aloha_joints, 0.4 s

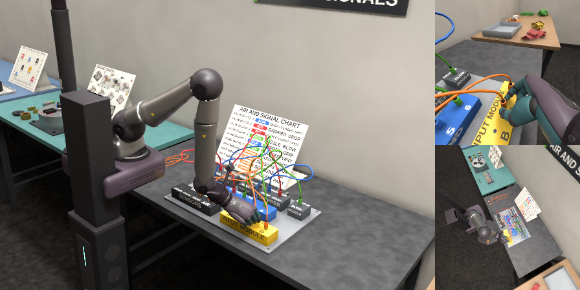R joints 74 58 6 125 -18 -51 44, 306 -367 879, 60 3 -80, 5 -100 0, 9, tips 16 31 124, 16 66 125, 6 45 64, -10 42 57, -22 41 51. Torso joints 785. Base. Camera -744 -1133 1726, 68 61 -40, 68 -74 2
[1.293, 1.016, 0.099, 2.178, -0.315, -0.898, 0.768, 0.09, 0.016, 0.031, 0.124, 0.016, 0.066, 0.125, 0.006, 0.045, 0.064, -0.010, 0.042, 0.057, -0.022, 0.041, 0.051, 0.785, 0.000, 0.000, 0.000]

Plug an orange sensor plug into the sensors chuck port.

[1.306, 0.984, 0.097, 2.197, -0.332, -0.885, 0.777, 0.13, 0.016, 0.027, 0.124, 0.015, 0.066, 0.125, 0.006, 0.044, 0.072, -0.010, 0.040, 0.062, -0.021, 0.039, 0.059, 0.785, 0.000, 0.000, 0.000]
